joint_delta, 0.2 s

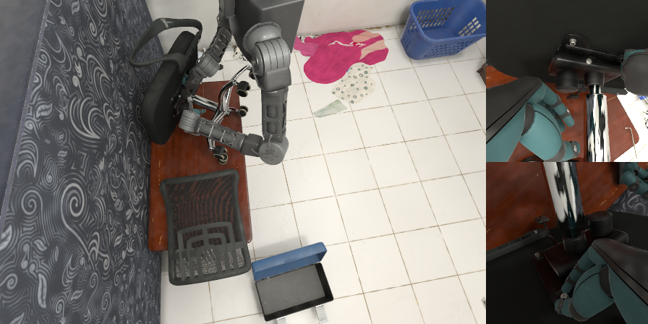R joints -7 12 -57 119 -41 -103 -34, 296 -105 688, 28 -85 -44, 50 52 -69, 2, tips 16 34 125, 16 60 125, 6 43 74, -10 40 66. L joints 2 41 -35 115 64 -73 33, 287 94 667, -69 -38 -62, -73 42 55, 22, tips 15 -29 124, 21 -66 126, 4 -66 125, -12 -66 122. Torso joints 244. Base. Camera 322 795 1839, -12 -32 -94, -95 32 1

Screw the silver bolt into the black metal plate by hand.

R498503501503501505503498t499505500i500496500m500500500r500500499 L501499500500500500500500t500500500i500500500m500500499r500501500 B500500500
